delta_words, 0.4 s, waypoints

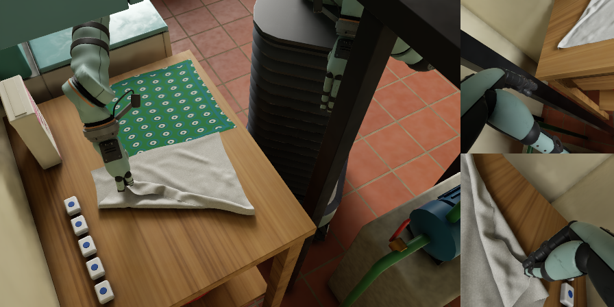R -208 734 429, 0 100 0, 34 0 -94, 0, tips 11 36 105, 18 40 105, 2 39 106. L 207 638 594, 0 100 0, 28 0 96, 81, tips 13 10 103, 18 -89 104, 3 -89 105. Camera 783, 0 83 56, 100 0 0

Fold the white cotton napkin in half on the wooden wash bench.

R left 2 up 21 near 8 cw 1t502515494i499493497m502494497 L right 0 tipaway 0
